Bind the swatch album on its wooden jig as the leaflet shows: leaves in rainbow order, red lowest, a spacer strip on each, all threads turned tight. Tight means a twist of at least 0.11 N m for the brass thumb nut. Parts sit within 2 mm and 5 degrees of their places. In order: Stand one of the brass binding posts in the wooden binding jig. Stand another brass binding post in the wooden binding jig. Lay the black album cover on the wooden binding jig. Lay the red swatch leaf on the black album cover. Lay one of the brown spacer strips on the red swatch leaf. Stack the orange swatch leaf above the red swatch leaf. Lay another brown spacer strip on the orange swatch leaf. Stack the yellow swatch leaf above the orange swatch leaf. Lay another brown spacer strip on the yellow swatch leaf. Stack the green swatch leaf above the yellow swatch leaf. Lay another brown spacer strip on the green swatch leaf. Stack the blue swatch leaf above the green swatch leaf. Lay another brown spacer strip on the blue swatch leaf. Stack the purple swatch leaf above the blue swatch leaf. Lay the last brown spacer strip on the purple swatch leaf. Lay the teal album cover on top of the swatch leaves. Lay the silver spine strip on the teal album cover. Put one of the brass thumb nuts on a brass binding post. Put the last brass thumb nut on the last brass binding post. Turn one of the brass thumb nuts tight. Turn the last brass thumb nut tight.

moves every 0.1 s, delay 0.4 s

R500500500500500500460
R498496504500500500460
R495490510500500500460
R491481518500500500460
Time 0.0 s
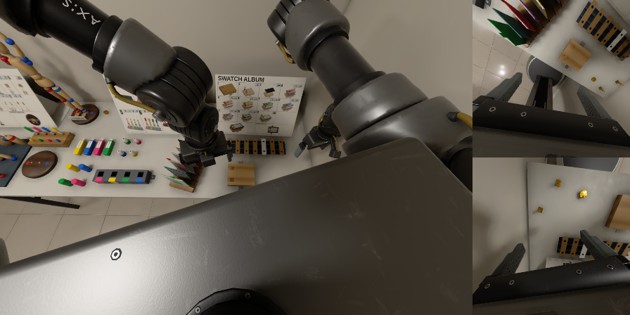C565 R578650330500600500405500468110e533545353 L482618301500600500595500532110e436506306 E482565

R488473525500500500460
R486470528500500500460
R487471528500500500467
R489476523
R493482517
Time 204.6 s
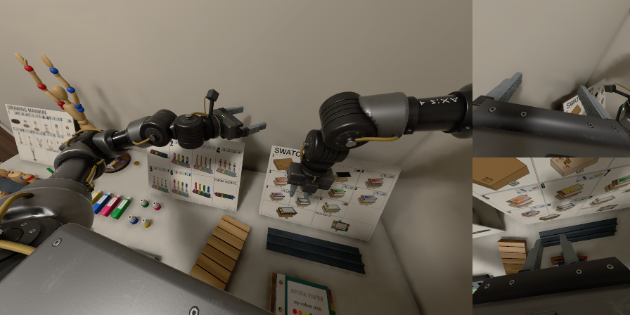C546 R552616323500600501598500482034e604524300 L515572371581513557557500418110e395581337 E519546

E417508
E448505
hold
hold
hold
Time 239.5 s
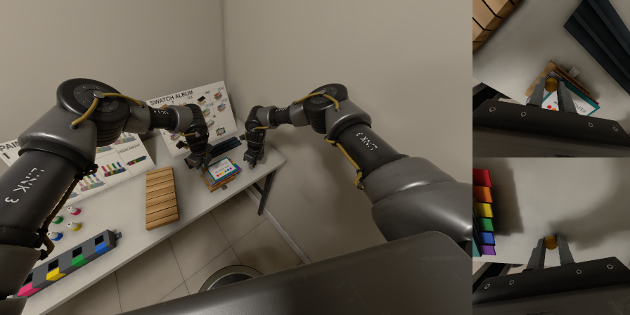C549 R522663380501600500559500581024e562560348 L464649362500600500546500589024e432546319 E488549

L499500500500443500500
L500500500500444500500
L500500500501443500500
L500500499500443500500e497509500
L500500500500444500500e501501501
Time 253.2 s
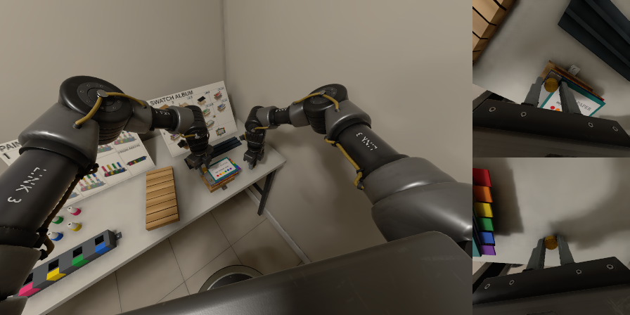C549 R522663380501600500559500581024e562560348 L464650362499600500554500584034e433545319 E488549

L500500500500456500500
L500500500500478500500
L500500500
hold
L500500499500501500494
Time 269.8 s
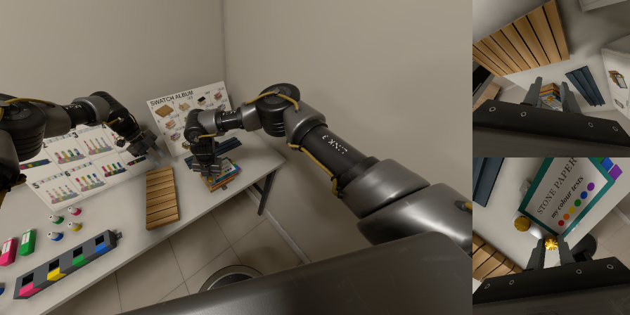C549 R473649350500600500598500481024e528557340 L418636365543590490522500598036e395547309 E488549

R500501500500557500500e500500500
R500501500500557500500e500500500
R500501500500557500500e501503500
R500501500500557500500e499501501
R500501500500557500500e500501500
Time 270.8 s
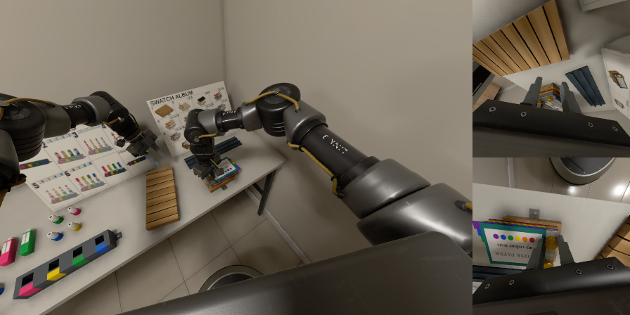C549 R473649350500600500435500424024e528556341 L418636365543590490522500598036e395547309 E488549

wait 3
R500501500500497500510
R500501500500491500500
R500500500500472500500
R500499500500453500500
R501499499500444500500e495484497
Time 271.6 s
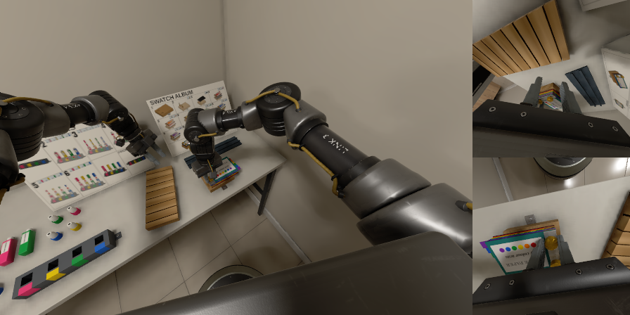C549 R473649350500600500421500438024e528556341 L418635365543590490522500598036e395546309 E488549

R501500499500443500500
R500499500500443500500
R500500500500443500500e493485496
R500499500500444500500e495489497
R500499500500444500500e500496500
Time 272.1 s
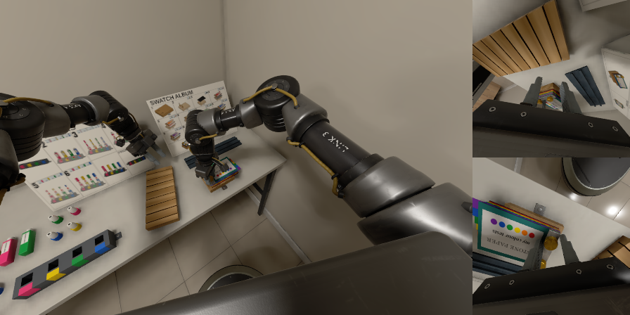C549 R473649349500600500479500402034e527552340 L418635365543590490522500598036e395547309 E488549

R500499500500444500500e500499500
R501500500500443500500e500500500
R500500500500443500500e500499500
R500500500500444500500e500498500
R500500500500444500500e500499500
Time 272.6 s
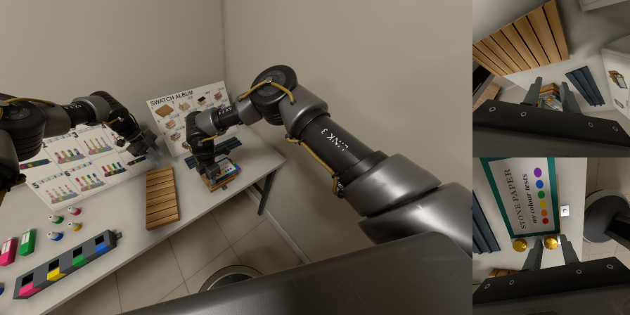C549 R473649350500600500574500433034e524547339 L418636365543590490522500598036e395547309 E488549

R500500500500444500500e500500500
R500500500500443500500e502500501
R500500500500443500500e500500500
R500500500500444500500e500500500
R500499500500443500500e503501502
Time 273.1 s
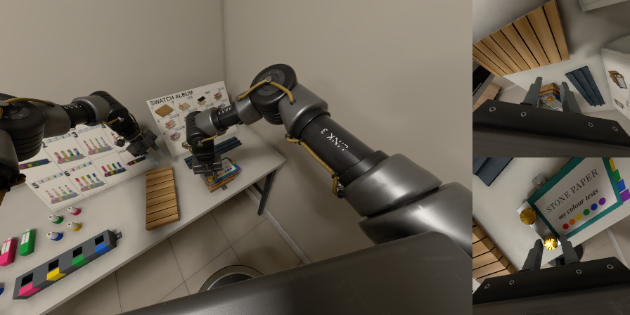C549 R473649350500600500595500531034e524546338 L418635365543590490522500598036e395547309 E488549

R500499500500444500500
R500500500500444500500e500498500
R500500499500443500500e502500501
R500500500500443500500e502501501
R500500500500443500500e500500500
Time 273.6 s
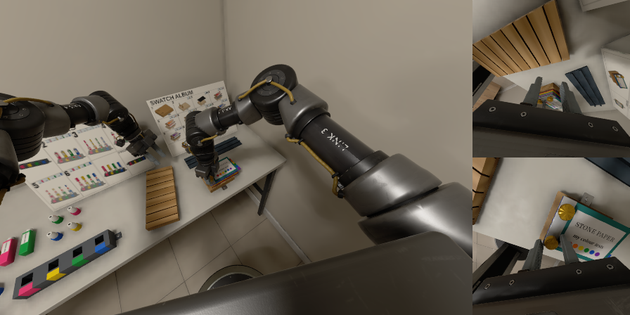C549 R473649350500600500521500598034e524546338 L418635365543590490522500598036e395547309 E488549

R500500500500443500500e500500500
R500499499500443500500
R501500500500447500466
R500500500500469500500
R500500500500497500500
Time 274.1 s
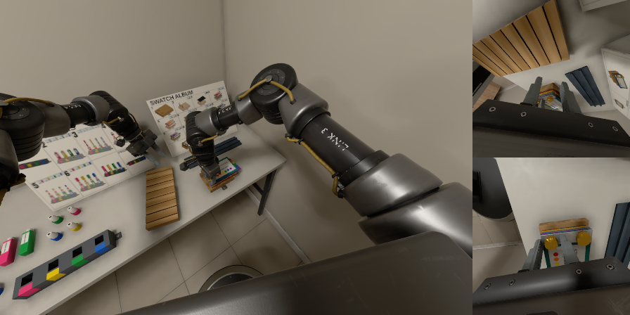C549 R473649350500600500426500567034e524546338 L418635365543590490522500598036e395547309 E488549

R500499500500525500500
R500499500500546500500
R500500500500555500500
R501500500500557500500
R501500500500557500500
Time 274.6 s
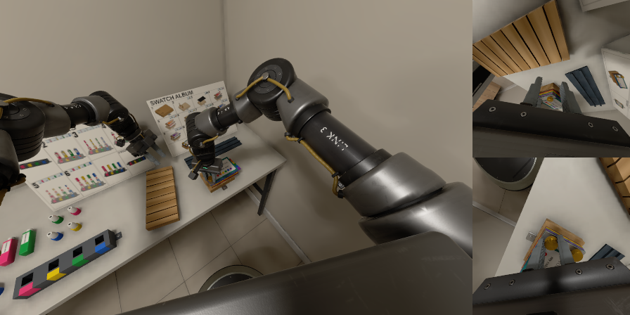C549 R473649350500600500403500523024e523543337 L418635365543590490522500598036e395547309 E488549

R501500500500556500500
R501500500500556500500
R500500500500557500500
R500500500500557500500e501507501
R500500499500557500500e501503500
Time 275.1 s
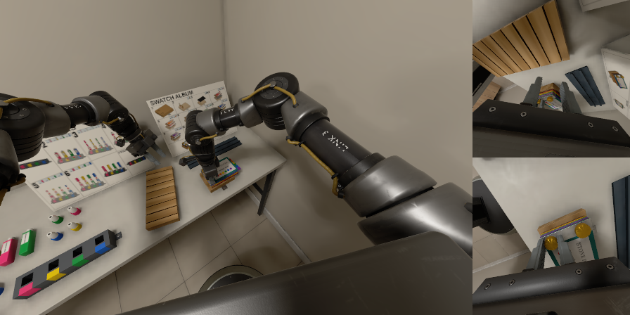C549 R473649350500600500467500595024e526550340 L418635365543590490522500598036e395547309 E488549

R500500499500557500500e501502500
R500500499500556500500e500500500
R500500499500556500500e499499500
R500500499500556500500e500500500
R500500499500556500500e499499500
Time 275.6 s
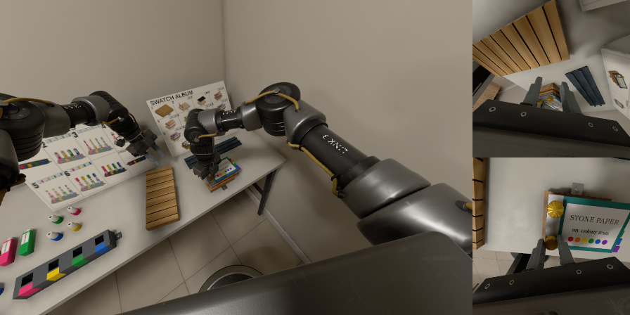C549 R473649350500600500566500575024e528556340 L418635365543590490522500598036e395547309 E488549

R500500500500556500500e500499499
R500500499500557500500e499500500
R500500500500557500500e500502500
R500500500500557500500e499501500
R500500500500557500500e499498499
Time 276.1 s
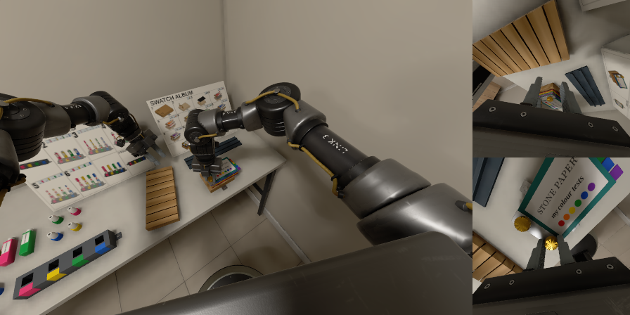C549 R473649350500600500598500482024e528556340 L418636365543590490522500598036e395547309 E488549

R500500499500557500500e499500500
R500500500500557500500e500502500
R500500500500557501500e501499501
R500500500500557501500e500501502
R500500500500557500500e501501499
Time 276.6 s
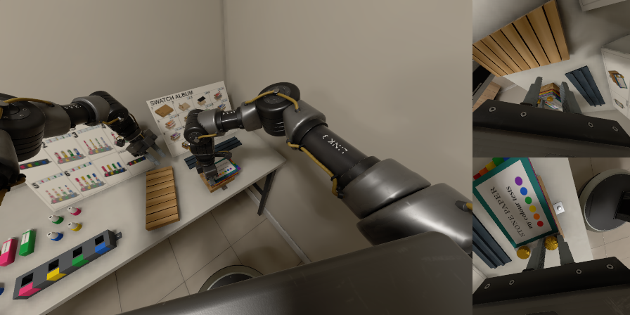C549 R473649350500600500533500406024e528556340 L418635365543590490522500598036e395547309 E488549

R500500500499554500500
R500500500500533500500e501504500
R500500500500512500500
hold
hold
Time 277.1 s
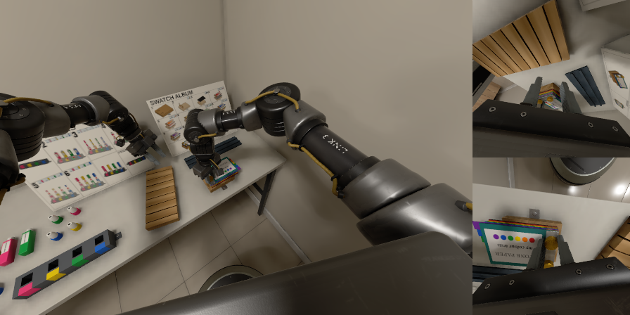C549 R473649350500600500435500424024e528556340 L418635365543590490522500598036e395546309 E488549

hold
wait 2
R500500500500497500510
R500500500500491500500
R500500500500473500500
R500500499500454500500e496487499
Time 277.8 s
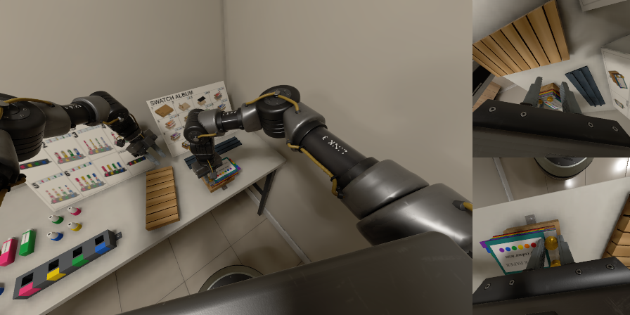C549 R473649350500600500422500438024e528557340 L418635365543590490522500598036e395547309 E488549

R501499500500446500500
R501499500500444500500
R500500499500443500500e494483497
R500500500500443500500
R500499500500444500500
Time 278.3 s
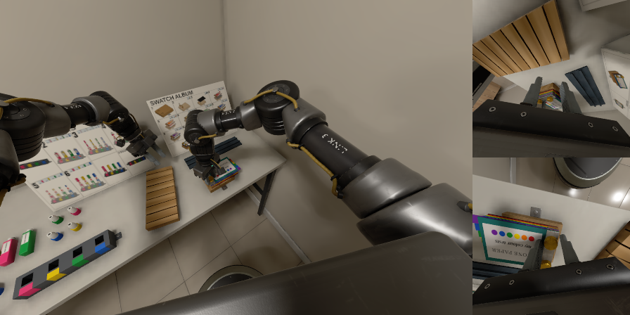C549 R473649349500600500459500409034e527555340 L418635365543590490522500598036e395547309 E488549

R500499500500444500500e497494498
R500500500500443500500e500500500
R500501500500443500500e503502502
R500500500500443500500e500499500
R500500500500444500500e500499500
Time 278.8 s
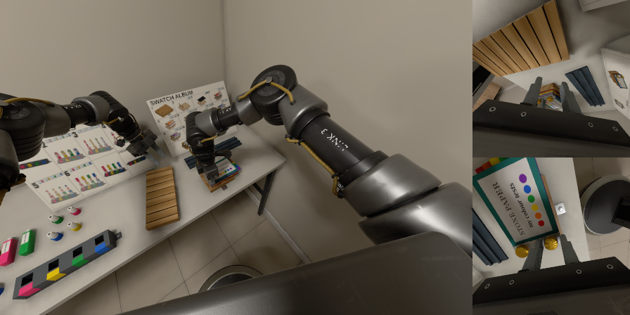C549 R473649350500600500558500419034e524546338 L418635365543590490522500598036e395547309 E488549

R500499500500443500500e502500501
R500500500500444500500e500499500
R501500500500443500500e500499500
R500500500500444500500e500500500
R500500499500443500500e500501500
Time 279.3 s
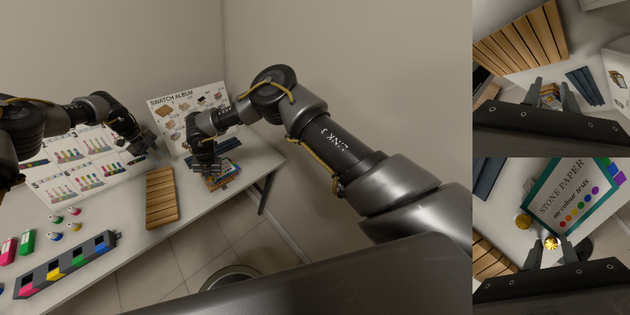C549 R473649350500600500599500510034e524546338 L418635365543590490522500598036e395547309 E488549

R500500499500443500500e500500500
R500500500500444500500e500499500
R500500500500443500500e500501500
R500499500500443500500e500502500
R500500500500443500500e500499500
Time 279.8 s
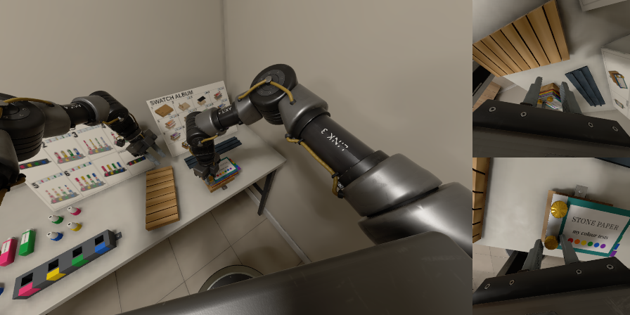C549 R473649349500600500541500591034e524546338 L418635365543590490522500598036e395547309 E488549

R500500500500444500500e500499500
R500500500500443500500
R500500500500444500500
R500499500500447500466
R500499499500469500500
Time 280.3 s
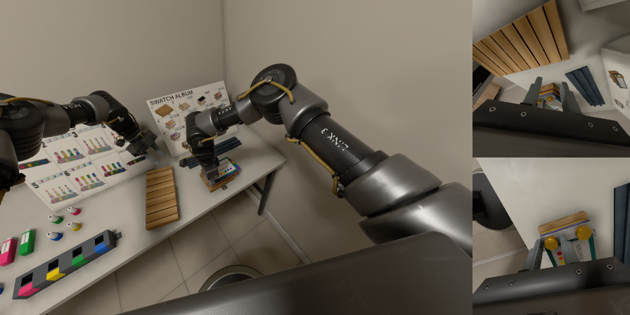C549 R473649350500600500441500581034e524546338 L418635365543590490522500598036e395547309 E488549

R500499500500496500500
R501500500500525500500
R501500500500546500500
R500500500500556500500
R500500500500557500500
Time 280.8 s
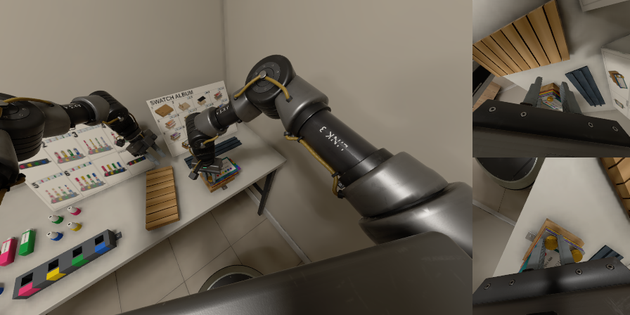C549 R473649350500600500401500516024e522541337 L418635365543590490522500598036e395546309 E488549

R500500500500557500500
R501500500500556501500
R501500500500557501500
R500500500500556500500
R500500499500556500500
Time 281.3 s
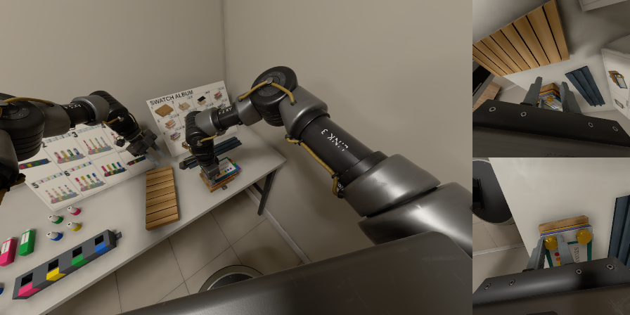C549 R473649350500600500448500586024e525547339 L418635365543590490522500598036e395546309 E488549

R500500499500557500500e501506501
R500500500500557500500e500500499
R500500500500557500500e499502500
R500500499500557500500e500501500
R500501500500556500500e499502500
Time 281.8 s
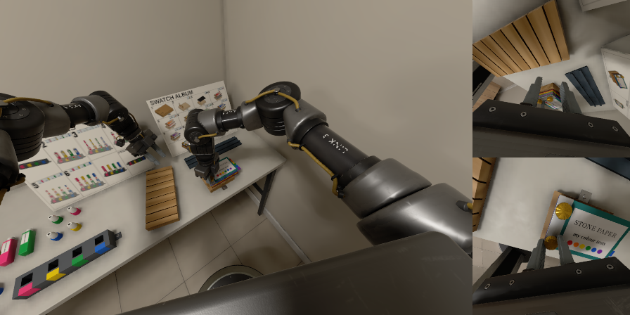C549 R473649350500600500548500588024e528555340 L418635365543590490522500598036e395546309 E488549

R500501500500556500500e499502500
R500500499500557500500e500498499
R500500499500557500500e501499499
R500501500500557500500e500500499
R500501500500556500500e500501499
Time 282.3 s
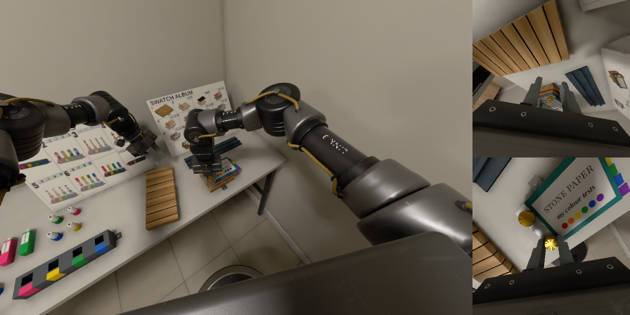C549 R473649350500600500600500502024e528556340 L418635365543590490522500598036e395547309 E488549

R500501500500557500500e500503500
R500501500500557500500e501501499
R500501500500557500500e500499499
R500501500500556500500e501500499
R500501500500556500500e500499499
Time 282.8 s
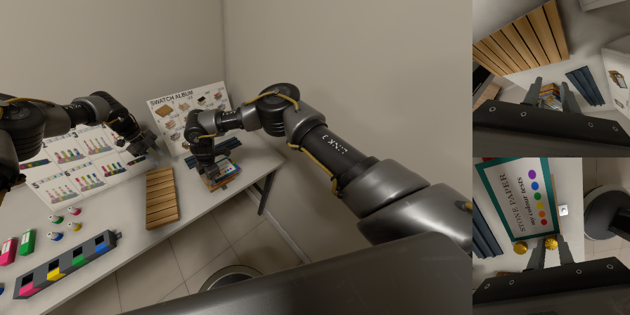C549 R473649350500600500552500415024e528556340 L418635365543590490522500598036e395547309 E488549

R500501500500557500500e501501499
R500501500500553500500e501501499
R500501500500534501500
hold
R500501500500502500500
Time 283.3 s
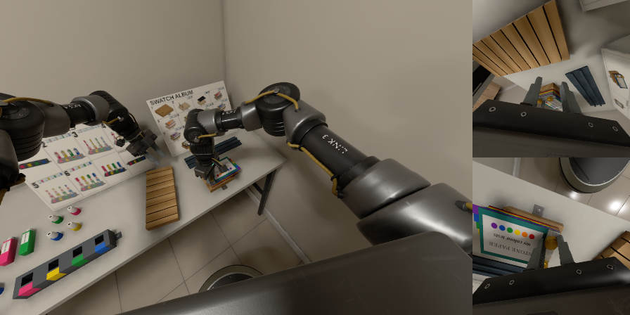C549 R473650350500600500452500412024e528556340 L418635365543590490522500598036e395547309 E488549

hold
hold
R500501500500499500510
R500501500500497500500
R500500500500491500500
